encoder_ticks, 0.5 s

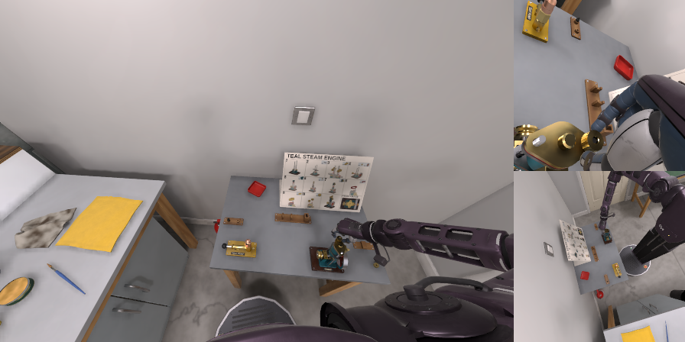R joints 18 87 -73 103 147 -9 -92, 305 -355 191, 1 0 -100, 74 67 1, 10, tips 10 23 103, 13 55 105, 6 37 55, -8 34 49, -18 35 44. Torso joints 869. Base. Camera 126 -17 828, 66 -11 -75, -17 -99 0
2249,3039,1221,3219,3719,1941,1004,10,10,23,103,13,55,105,6,37,55,-8,34,49,-18,35,44,869,0,0,2048

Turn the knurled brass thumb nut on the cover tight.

2404,2906,1247,3010,3438,1364,725,12,12,22,104,12,57,105,6,37,60,-8,34,53,-17,33,47,870,0,0,2048
